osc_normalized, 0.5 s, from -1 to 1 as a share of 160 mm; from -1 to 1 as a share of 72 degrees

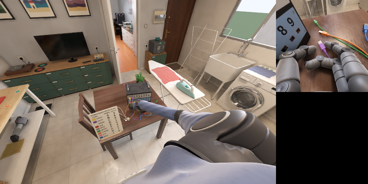R 701 -561 760, -1 -83 -56, -96 17 -23, 2, tips 0 -29 169, 15 16 180, -15 -25 119. Base. Camera 125 -52 1737, 61 -39 -69, -54 -84 0

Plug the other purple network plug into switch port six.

[-0.044, 0.002, 0.092, 0.000, 0.000, 0.000, 0.94, 0.000, 0.000, 0.000, 0.000, 0.059, -0.012, 0.000, 0.000, 0.000, 0.000, 0.000, 0.000]
